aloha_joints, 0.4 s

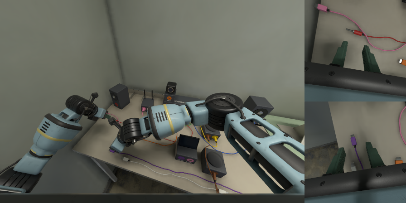R joints 94 0 -106 96 -119 45 38, 370 183 99, 18 54 -82, 94 -33 0, 46. L joints 41 36 -22 103 -138 89 11, 535 290 113, 45 -14 -88, -29 -96 1, 34. Torso joints 507. Base. Head 0 40. Camera 112 0 592, 76 0 -64, 0 -100 0
[0.723, 0.623, -0.384, 1.805, -2.410, 1.550, 0.191, 0.31, 1.639, 0.005, -1.851, 1.682, -2.085, 0.791, 0.670, 0.42, 0.507, 0.000, 0.000, 0.000, 0.001, 0.700]

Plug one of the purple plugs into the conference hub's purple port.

[0.724, 0.623, -0.385, 1.806, -2.410, 1.550, 0.191, 0.31, 1.564, -0.099, -1.879, 1.506, -2.055, 0.719, 0.539, 0.42, 0.507, 0.000, 0.000, 0.000, 0.002, 0.701]
